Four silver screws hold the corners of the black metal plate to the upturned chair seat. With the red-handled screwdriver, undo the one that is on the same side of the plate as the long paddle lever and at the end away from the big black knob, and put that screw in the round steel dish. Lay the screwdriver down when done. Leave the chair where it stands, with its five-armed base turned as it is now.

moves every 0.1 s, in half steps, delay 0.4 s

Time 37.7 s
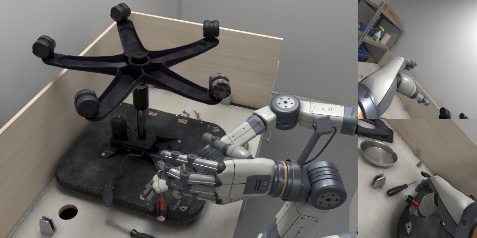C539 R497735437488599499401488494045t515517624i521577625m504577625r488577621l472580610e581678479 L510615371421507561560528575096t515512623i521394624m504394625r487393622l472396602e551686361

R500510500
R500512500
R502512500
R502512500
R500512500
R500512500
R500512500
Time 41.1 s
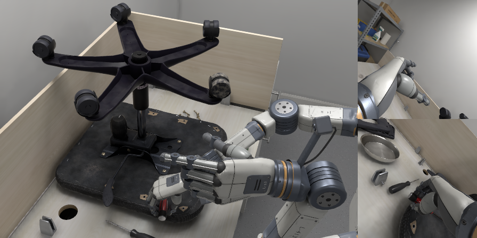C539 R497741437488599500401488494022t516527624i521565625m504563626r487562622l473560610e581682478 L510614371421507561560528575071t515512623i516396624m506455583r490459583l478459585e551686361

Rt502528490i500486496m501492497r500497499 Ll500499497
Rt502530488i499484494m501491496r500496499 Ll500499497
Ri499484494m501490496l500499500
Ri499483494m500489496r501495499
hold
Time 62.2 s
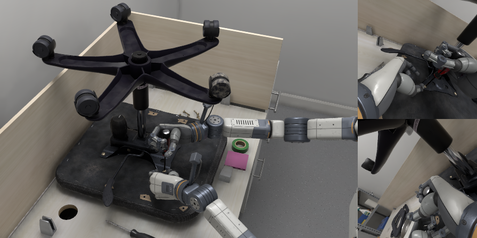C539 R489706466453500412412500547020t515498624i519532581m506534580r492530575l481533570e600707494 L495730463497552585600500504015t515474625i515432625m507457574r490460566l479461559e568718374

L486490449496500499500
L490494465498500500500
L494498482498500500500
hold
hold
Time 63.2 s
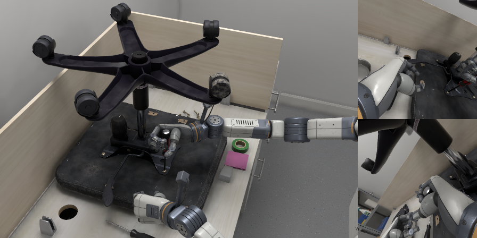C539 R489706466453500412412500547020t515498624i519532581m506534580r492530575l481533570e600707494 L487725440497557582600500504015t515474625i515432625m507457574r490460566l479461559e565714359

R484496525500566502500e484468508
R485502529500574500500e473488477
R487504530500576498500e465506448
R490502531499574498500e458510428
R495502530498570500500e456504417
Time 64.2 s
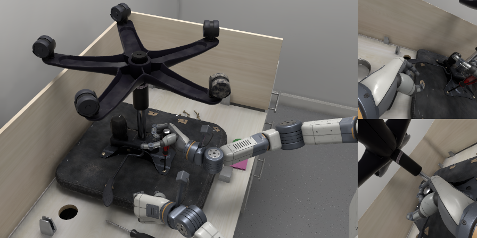C539 R481706481400500499499500600020t515498624i519532581m506534580r492530575l481533570e590704481 L488726440497557582600500504015t515474625i515432625m507457574r490460566l479461559e565714359

hold
hold
Rt500506500i500500495m500499492r500499492l501499493
Rt499516502i500500496
R500500500t498526502i500501496m500499493r500499493l501499493
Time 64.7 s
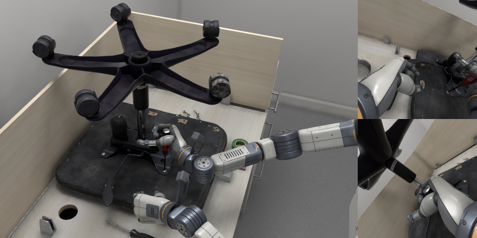C539 R482706484401500517517500599020t515498624i519532581m506534580r492530575l481533570e586702472 L488725440497557582600500504015t515474625i515432625m507457574r490460566l479461559e565714359

Rt499526501i500501497m500501496r499501496l501499493
Rt502530497i500502497m500502497r499502496l502500493
Rt505531492i500502497m500502497l502500493
Rt506530489i500501497m500502497r499502497l502501494
Rt506528487i500501496m500502497r499502497
Rt506526484i500500495m500502496r499502498l501502497
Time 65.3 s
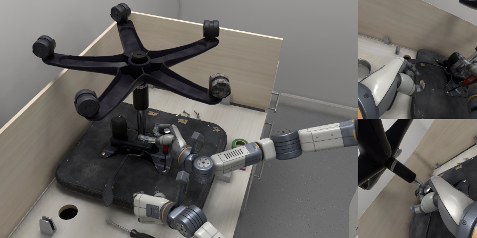C539 R482706484401500517517500599000t513524626i519533575m506533571r492530567l481531563e586702472 L487725440497557582600500504015t515474625i515432625m507457574r490460566l479461559e565714359

Rt505524482i500500495m500502496r499502498l500502499
Rt505522480i500500495m500502496r499502498l499503500
Rt505520480i500500494m500501495r499502497l499503501
Rt506517488i500500495r500502497l499503500
Rt506517488i500500495m500501494r500502497l499502499
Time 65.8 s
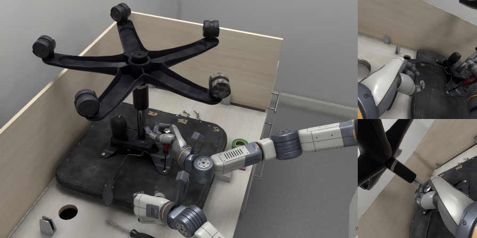C539 R481706484401499517517500599000t519559612i520539571m506538568r491532564l481531560e586702472 L487725440497557582600500504015t515474625i515432625m507457574r490460566l479461559e565714359

Rt504516489i500500495m499500493
Rt502517487r499502497
Ri499499495
Rm500500493r499502496
Ri499499496
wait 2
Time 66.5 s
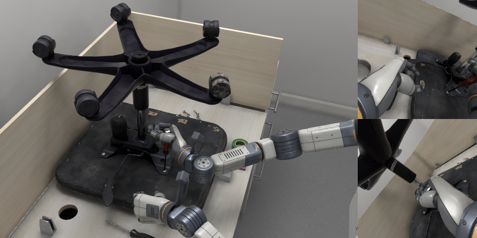C539 R481706484401499517517500599000t518566606i521546568m505538567r491534562l480533561e586702472 L488725440497557582600500504015t515474625i515432625m507457574r490460566l479461559e565714359

hold
R500504500
R500510500
R500516500
R502520500
R502524500
R501528502
R501528502
hold
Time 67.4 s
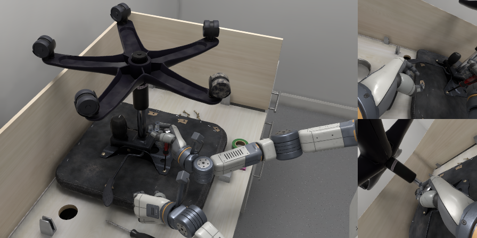C539 R481706484401499517517500599000t518566606i521547568m505538567r490534561l480533561e586702471 L488725440497557582600500504015t515474625i515432625m507457574r490460566l479461559e565714359

hold
R501528494500476502500
R502528484500452502500
R505526481499440504500
R504524476499438504500t501515488i500496498m500503499r500503499e546510583
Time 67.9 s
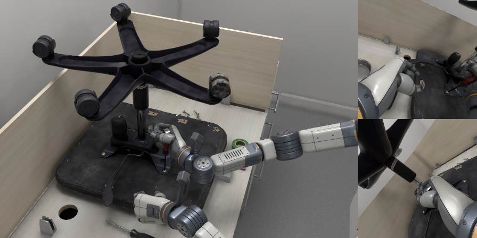C539 R481706484401501517517499599000t518567606i521547568m505538567r490534561l480533561e586702471 L488725440497557582600500504015t515474625i515432625m507457574r490460566l479461559e565714359

R509522473499436504500t499515488i500495499m501504501l499501499e541492578
R512522474500432502500t499515487m501505501e539490569
R514520475500430502500r500502497l499501498e537496552
R513520479500438502500r499501495l499501498e528510527
R511522488500462500500i500496498m500503498r499500493l498501498
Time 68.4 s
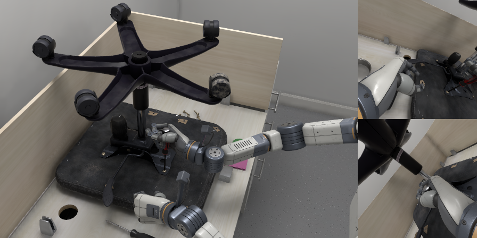C539 R481707477403500475475500597000t518568606i521548569m505538566r491535562l479534562e596704491 L488725440497557582600500504015t515474625i515432625m507457574r490460566l479461559e565713359

hold
hold
Rt502515487m499499495r500501494
Rt502516486m499499494r500500493l498501498
Rt501517486
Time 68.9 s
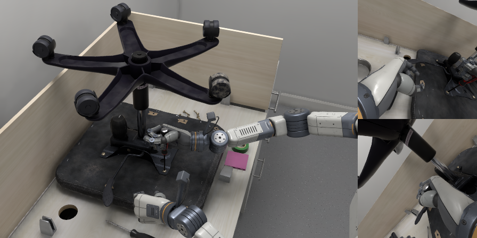C539 R484707471423499436436499577000t517568606i522546570m506541567r491536564l478535563e600703498 L488725440497557582600500504015t515474625i515432625m507457574r490460566l479461559e565713359

R508520500499494498500t501517485i500495499m500500493r499500493
R509518496498488500500l498501498
R511516490500482500500t502518485m501500493
R511516490500478498500
R513522497501480496500
R516524502499482496500
R517524498499480498500m500500497r500501495
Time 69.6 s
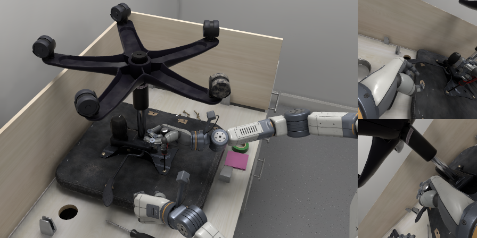C539 R484707470426499432432499574000t517568607i522546570m505540566r490535564l476536564e601705497 L488725440497557582600500504015t515474625i515432625m507457574r490460566l479461559e565713359

R515524496500478498500m500501496r500501494l498501498
R514526495500478498500t501519484m499501495r501500493
R511524497499478498500m499501494
R513526497499472498500m499500493r500500493l498501498e488488499
R515526496499466498500m500500493r499500493e480474505
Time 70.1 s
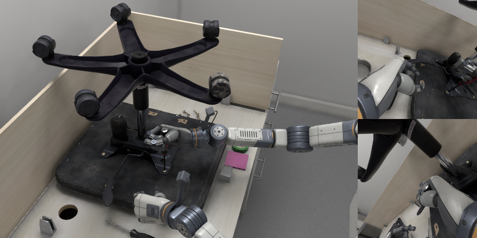C539 R486707469436499423423499564000t517567608i522546570m506540566r490535564l475536564e602713489 L488725440497557582600500504015t515474625i515432625m507457574r490460566l479461559e565713359

R517526496499462498500
R517526496499460498500
R517524496499466498500t501519483m500497496r500505502
R515524499499480498500t500520483m501495495
Rt499520483m501495496r500505502l500501498
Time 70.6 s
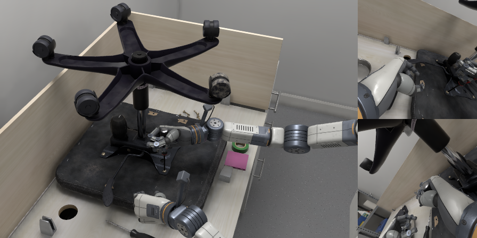C539 R489707466454499411411499546000t516567608i522546570m505542567r491534559l474537565e599710489 L488725440497557582600500504015t515474625i515432625m507457574r490460566l479461559e565713359

Rm501495496r500505502l500502498
R508522502t500520482i500495499m501497495r499505502
Rt501520482m500500493r499504500
hold
Rt490484510i500499503m500500506r500500506l501500504
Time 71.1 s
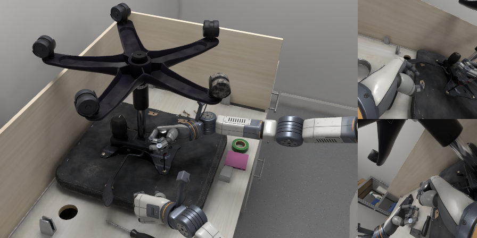C539 R492708465472500404404499528000t515567609i522546570m505541569r491535561l473537565e592702486 L488725440497557582600500504015t515474625i515432625m507457574r490460566l479461559e565713359

Rt485474512m501501507r500501507
Rt485474511i500499504m501501508r501501507l501501504
Rt491473507i499499504m501502508r501501507l500500504
Rt503468505i499496500m501501506r500498503l501498501
Rt504467503i498495499m500498502r500497501l502496499
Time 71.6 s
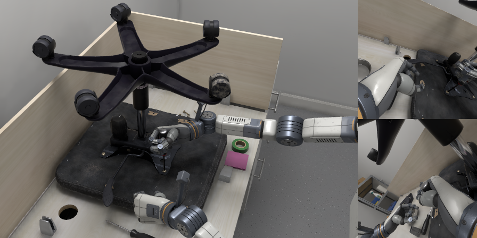C539 R492709465473501404404500527000t514562614i522546573m505538569r491537566l474538567e591702487 L488725440497557582600500504015t515474625i515432625m507457574r490460566l479461559e565713359

Rt505471501i499495499m499496500r500496500l502496499
Rt504475498i500496500m499495500r500497501l502497500
Rt505485498i500496500r500497502l502497500
Rt506493499i500496500m500497502r500498502l502498500
Rt505499500i499496500m500498502r500498502l501498500
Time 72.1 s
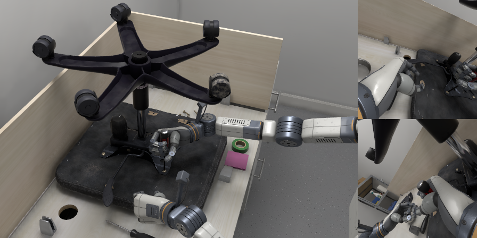C539 R493710465474499403403500526014t506510625i520540575m506538578r491535572l475535569e591702486 L487725440497557582600500504015t515474625i515432625m507457574r490460566l479461559e565713359

Rt503501501i499497502l501499500
hold
R496500501500506500500i500498502
R491498504500520500500t501501500i500498503
R488498507502532500500l501500501
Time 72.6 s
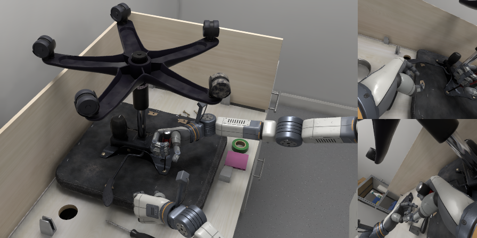C539 R493710465474499403403500526023t514496624i520534576m506534580r491531575l477532570e591702486 L487725440497557582600500504015t515474625i515432625m507457574r490460566l479461559e565713359

R488496507500534500500i500499502
R488496507500534500500t500499500
R489496510500534500500t499500500l501500500
R489496510500534500500t500501500
R488494507500532500500t500501500
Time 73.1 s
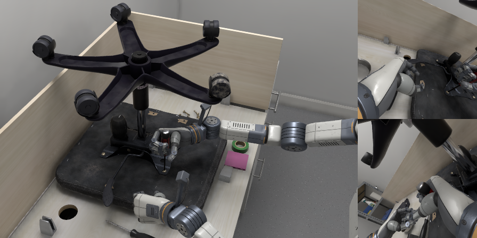C539 R490710466459500409409500541021t515497624i520532580m506533580r491531576l478531570e597709488 L488725440497557582600500504015t515474625i515432625m507457574r490460566l479461559e565713359

R489488502500526502500
R494492507499522504500t500499500l501500500
R497500514498520501500t501500500
R497504512498518500500t500501500e489464518
R494500507500518498500t500501500e488472507
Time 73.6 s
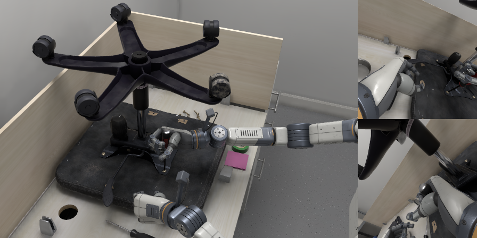C539 R486709468434500425425500566020t515498624i520532580m506533580r491531576l479531570e603712493 L487725440497557582600500504015t515474625i515432625m507457574r490460566l479461559e565713359

R494500507500520498500e490484500
R495500505500518500500t500499500e491490496
R495498505500518500500t500499500
R495498505500518500500
R493496511500532500500
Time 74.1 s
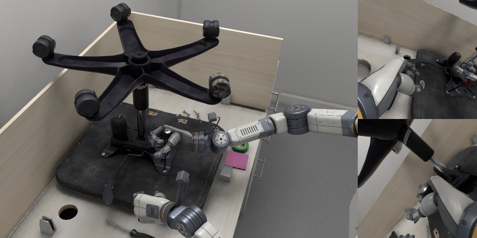C539 R484708471421499438438500579019t515498624i520532580m506533580r491531576l480531570e600701500 L488725440497557582600500504015t515474625i515432625m507457574r490460566l479461559e565714359

R490494522500558500500
R491492529500574500500
R496494532498578500500e455516398
R501496529498572500500
R505500522499560498500
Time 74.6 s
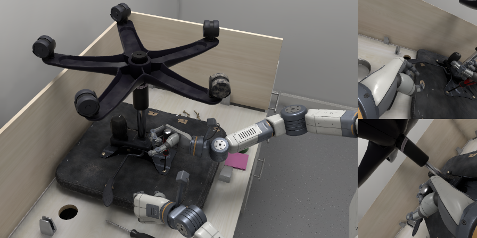C539 R482707476406499466466500594021t515497624i520532580m506533580r491531576l480531570e595700494 L488725440497557582600500504015t515474625i515432625m507457574r490460566l479461559e565714359

R505496514500540500500
R502498507
R501498504500504500500t500499500
Rt499500500
Rt500501500
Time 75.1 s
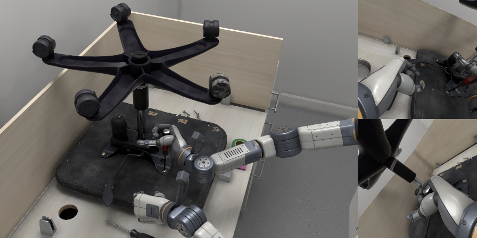C539 R482706485402500522522500598021t515497624i520532580m506533580r491531576l480531570e584699470 L487725440497557582600500504015t515474625i515432625m507457574r490460566l479461559e565713359

Rt500501500
Ri499501496m500499493r500498492l501499493
Rt500499500
Rt500500499i500501496m500499493r500499493l501499493
Ri500501497m500501496r500501495l501500493
Ri500501497m500502497l502500493
Ri500501497m500502497r500502497
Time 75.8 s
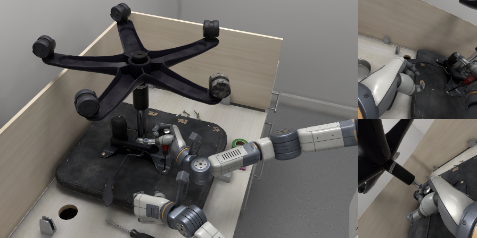C539 R482706485403500524524500597020t515498625i519532578m506533576r491530572l480531567e584699469 L488725440497557582600500504015t515474625i515432625m507457574r490460566l479461559e565713359

R500500498500500500500t500501501i500502497m500502497r499502497l502501495
Ri500502497m500502497r499502498
R500502500t500500501i500502497m500502497r499502498
Ri501502497m500503497r499503498
Rm499503498
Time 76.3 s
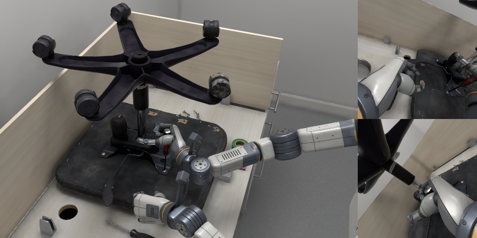C539 R482706485403500524524500597021t515498624i519534574m506534570r491530565l481530561e584699469 L487725440497557582600500504015t515474625i515432625m507457574r490460566l479461559e565713359

Ri501502498m499503498
Ri500502497m499502497r499502497
R499502496500490500500t500499499m500502496
R497502489500470500500
R496502483500450500500t500500499i500502497m501502496r500502497
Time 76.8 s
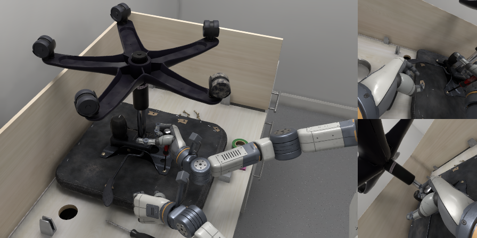C539 R482706485403499523523500597025t515498625i520537568m505538567r491532564l481530560e584699469 L488725440497557582600500504015t515474625i515432625m507457574r490460566l479461559e565713359

R498502475500434500500t500498500m501501495r500502497
R501502469502422500500t500500501m501501494r500503498 L500500500
R508500467501416502500i500501496m501500493
R511502470501426502500t500502500r499503498
R512502478502444500500m500500493
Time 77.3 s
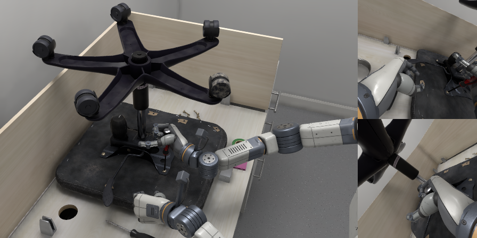C539 R481706481400500498498501600027t515497624i520539567m505539567r491533563l481530559e588702479 L488725440497557582600500504015t515474625i515432625m507457574r490460566l479461559e565713359

R510502484500456500500
R509502488500462500500
R509502488500464500500
R511504488500460498500
R515508491500456498500
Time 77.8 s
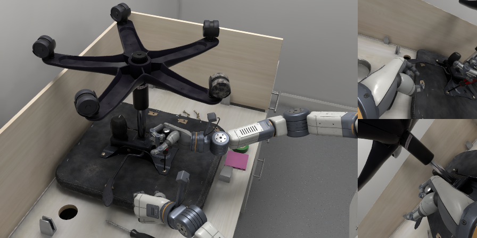C539 R484706471420499440440500580026t515498624i520540566m506539566r491533563l481530559e600702498 L488725440497557582600500504015t515474625i515432625m507457574r490460566l479461559e565713359

R517508490500454500500
R517508490500454502500
R517508490500454500500
R516508492500464500500
R509508496500482502500
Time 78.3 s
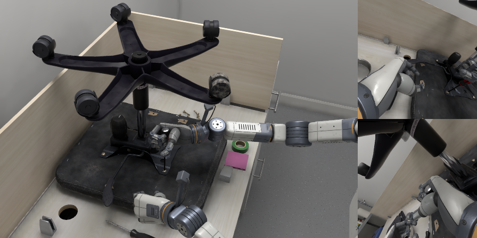C539 R488706467450500413413500550026t515498624i520540566m506539566r491533563l481531559e600710491 L488725440497557582600500504015t515474625i515432625m507457574r490460566l479461559e565713359

hold
R502506500498498500500
hold
R500508500498498500500
hold
